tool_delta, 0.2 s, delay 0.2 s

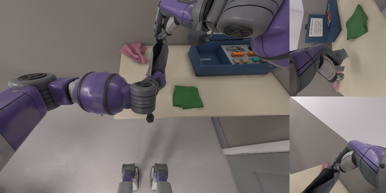R 45 201 345, -27 89 38, -51 -47 72, 0, tips 14 41 125, 21 52 126, 4 52 126, -12 47 122. L 20 401 296, -36 74 56, -84 0 -54, 32, tips 15 -24 124, 21 -70 125, 4 -70 125, -12 -71 121. Base. Head 0 60. Camera 1290, 0 87 50, 100 0 0

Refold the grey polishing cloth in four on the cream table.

Rt502519492i499488495m501493497r500500500 L500500500t500499500i500500500m500500500r500500500
